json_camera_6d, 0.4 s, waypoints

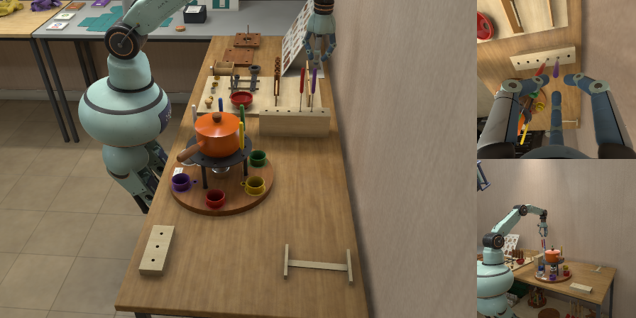R 259 -332 1374, -1 80 60, 71 42 -56, 28, tips 0 -22 146, 19 11 146, -19 11 146. Base. Camera 882, -3 -79 -62
{"arm": {"position": [0.259, -0.332, 1.374], "rotation": [0.700, -0.418, 0.578, 0.714, 0.424, -0.558], "gripper": 0.028, "thumb": [0.000, -0.022, 0.146], "index": [0.019, 0.011, 0.146], "middle": [-0.019, 0.011, 0.146]}, "base": [0.000, 0.000, 0.000]}

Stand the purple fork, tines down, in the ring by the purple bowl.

{"arm": {"position": [0.257, -0.298, 1.401], "rotation": [0.704, -0.400, 0.587, 0.710, 0.378, -0.594], "gripper": 0.028, "thumb": [0.000, -0.022, 0.146], "index": [0.018, 0.010, 0.146], "middle": [-0.019, 0.011, 0.146]}, "base": [0.000, 0.000, 0.000]}
